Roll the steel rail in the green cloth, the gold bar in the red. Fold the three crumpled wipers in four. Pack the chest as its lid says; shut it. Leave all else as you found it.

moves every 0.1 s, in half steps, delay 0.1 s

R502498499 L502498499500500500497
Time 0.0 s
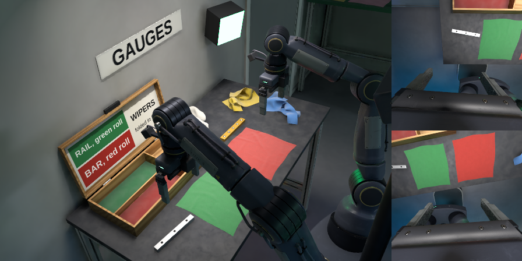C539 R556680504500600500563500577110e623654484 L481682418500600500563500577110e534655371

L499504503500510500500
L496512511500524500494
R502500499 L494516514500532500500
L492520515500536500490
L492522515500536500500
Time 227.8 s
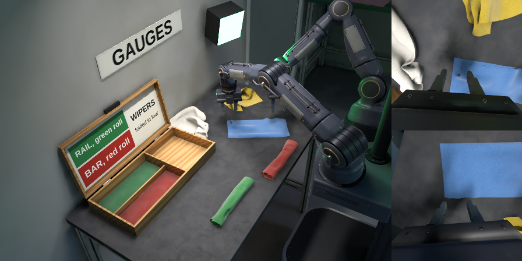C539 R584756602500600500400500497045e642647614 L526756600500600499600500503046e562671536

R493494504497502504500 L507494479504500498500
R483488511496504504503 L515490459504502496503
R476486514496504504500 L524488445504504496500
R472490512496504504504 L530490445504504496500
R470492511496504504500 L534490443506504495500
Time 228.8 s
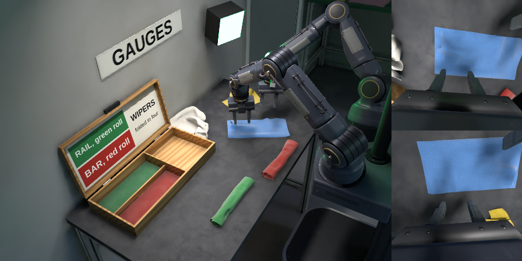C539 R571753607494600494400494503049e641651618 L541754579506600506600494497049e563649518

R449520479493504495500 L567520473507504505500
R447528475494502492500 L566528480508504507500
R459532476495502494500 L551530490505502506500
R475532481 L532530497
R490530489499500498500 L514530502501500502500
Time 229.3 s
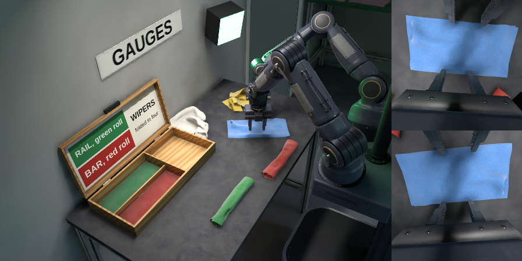C539 R559760602499599488400500506049e627661618 L556760574501599512600500495049e569643516

R498526492 L504528504
R502516495 L500516504
L500506500
R501498497
hold
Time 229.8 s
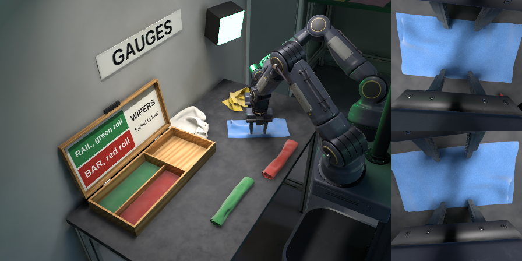C539 R558765601500599487400500506049e624664618 L557765575500599512600500495049e570646520

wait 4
L502498499
hold
hold
hold
R501504497 L502504499
R501508497 L504508498
R501512497 L503512496
R502512499 L504512496
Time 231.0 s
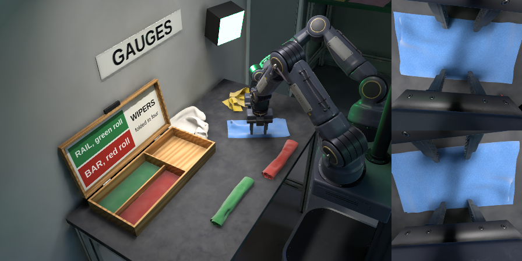C539 R558766601500599487400500506049e623665618 L557766575500599513600500495049e569646521

R502512499 L504512496
R501508497 L504508498
R501504497 L502504499
hold
hold
R502504499500500500493 L501502497500500500494
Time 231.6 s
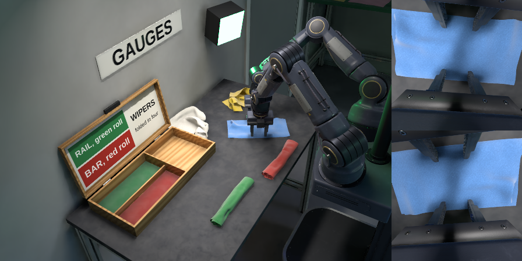C539 R558768601500599488400500506049e622666618 L558769575500599512600500495049e569647522

hold
hold
hold
hold
L502502499
R501502497501500502494 L502502499500500500493
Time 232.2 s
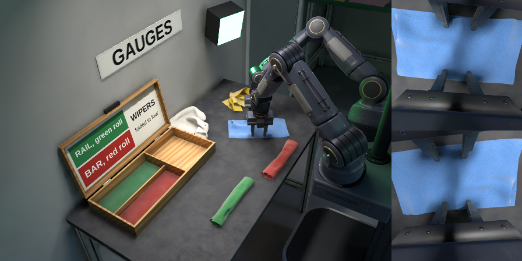C539 R558768601500599488400500506043e622666618 L558769574500599512600500495043e569647522

hold
hold
hold
R502504499500500500494 L501502497500500500494
hold
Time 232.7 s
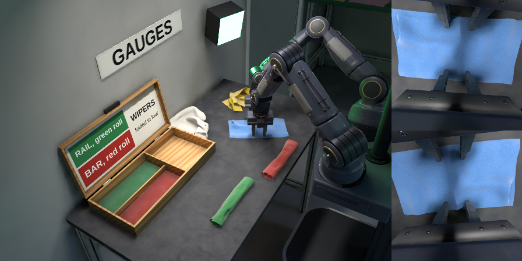C539 R558768601499599488400500506031e623666618 L558769575500599512600500495031e569647522

hold
hold
R502502499498500501494 L501502497500500500494
hold
R502504499500500500500
hold
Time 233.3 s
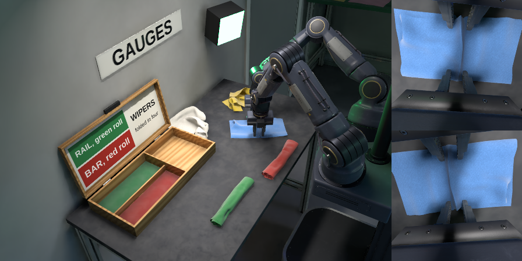C539 R558768601499599487400500506025e623666618 L558769574500599512600500495025e569647522

R502504499500500500493 L502502499500500500494
hold
hold
hold
R501504497500500500494 L502502499500500500493
hold
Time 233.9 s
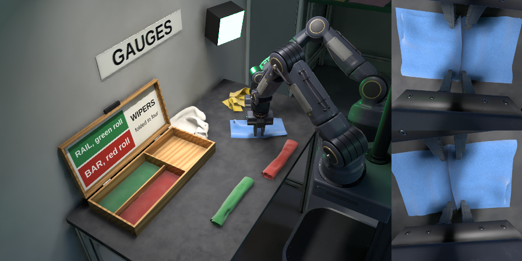C539 R558768601499599487400500506019e623666618 L558769574500599512600501495020e569647522

hold
hold
R502504499500500500493 L503502496502500499494
R502504499500500500493
hold
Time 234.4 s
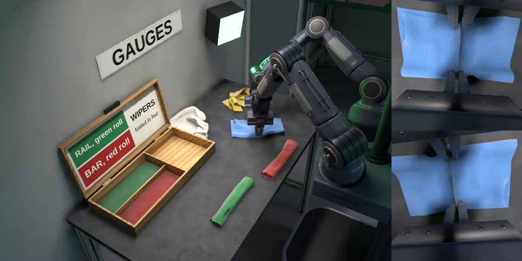C539 R558768600499599487400500506005e623666618 L558769575500599513600501495006e569647522

hold
hold
R502504499500500500490
hold
hold
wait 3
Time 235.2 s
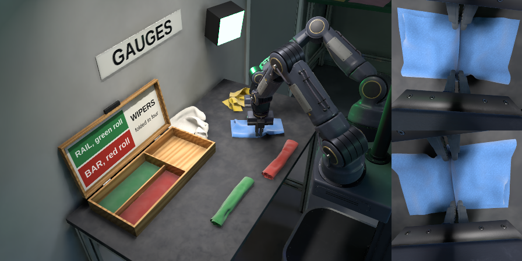C539 R558768600499599487400500506004e622666618 L558769574500599513600501495006e569647522

hold
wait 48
R504486498 L501484497
R504466500 L501466497e512482487
R504448498 L502450499
R504442498 L501444497
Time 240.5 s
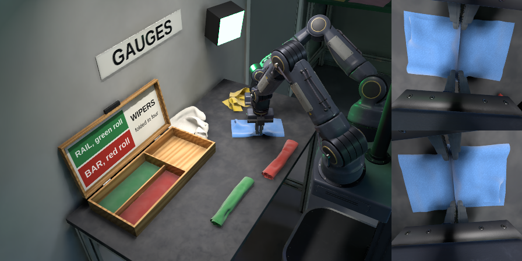C539 R559764601499599487400500506004e624664618 L558764574500599513600500494006e571645520

R502438499 L499438498
R502438499 L496438497
R500434496500502500500 L493434495499502498500
R497432490500504500500 L490432489499506498500
R492430484500508500500e509478487 L483430484498508501500
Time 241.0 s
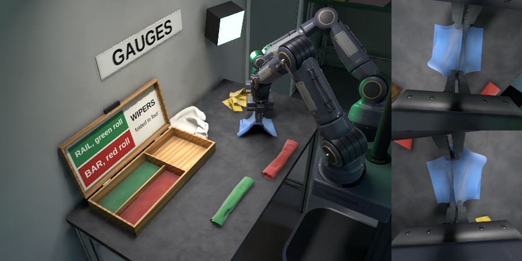C539 R559747600499599487400500507004e629656615 L557747574501599513600500493006e573637512

R486430480500512500500e505480484 L477432480498510501500
R484446477500512500500e498484483 L473446478500512500500
R483462475500512500500e489490483 L471462474500514500500
R478476473502514499500e483496484 L466478472500514500500
R473486469502516499500 L461486470500516500500
